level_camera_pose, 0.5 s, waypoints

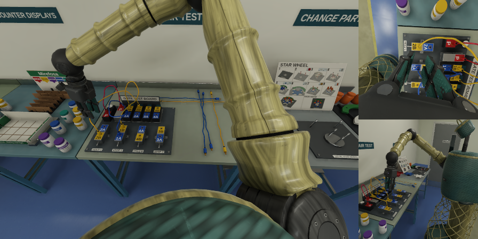R -402 445 477, -13 99 2, 28 1 96, 28. Base. Head -30 46. Camera 671, 0 72 69, 100 0 0
R400611369487599502528501596028 B500500500 E500500

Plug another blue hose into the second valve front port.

R415592367512599491552501585028 E501500
